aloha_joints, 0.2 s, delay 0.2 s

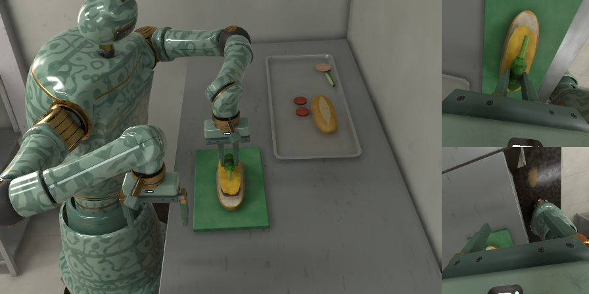R joints 141 73 -104 116 -119 127 -110, 454 -362 958, 0 0 -100, -95 -31 0, 110. L joints 119 0 -91 80 137 -111 49, 510 -68 909, 1 0 -100, -92 -38 -1, 24. Torso joints 166. Base. Camera 918 -1048 1774, -32 73 -61, 93 36 -6
[2.080, -0.004, -1.582, 1.401, 2.398, -1.939, 0.857, 0.22, 2.456, 1.279, -1.823, 2.018, -2.075, 2.217, -1.924, 1.00, 0.166, 0.000, 0.000, 0.000]

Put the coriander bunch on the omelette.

[2.053, -0.003, -1.590, 1.411, 2.363, -1.919, 0.853, 0.21, 2.456, 1.279, -1.823, 2.018, -2.075, 2.217, -1.924, 1.00, 0.166, 0.000, 0.000, 0.000]
